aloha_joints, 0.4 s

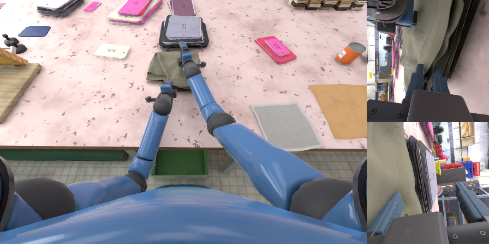R joints -16 46 43 -13 -7 -77, 870 9 102, 96 25 -14, 14 4 99, 93. L joints -19 9 103 -18 -46 -69, 667 71 54, 93 -7 -37, -37 -2 -93, 17. Torso joints 490. Base. Head 0 60. Camera 96 0 650, 50 0 -87, 0 -100 0
[-0.324, 0.156, 1.796, -0.321, -0.795, -1.200, 0.19, -0.285, 0.794, 0.756, -0.233, -0.129, -1.337, 0.99, 0.490, 0.000, 0.000, 0.000, 0.001, 1.050]

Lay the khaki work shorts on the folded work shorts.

[-0.335, 0.109, 1.856, -0.330, -0.813, -1.192, 0.19, -0.285, 0.797, 0.744, -0.240, -0.123, -1.331, 1.00, 0.490, 0.000, 0.000, 0.000, 0.001, 1.050]
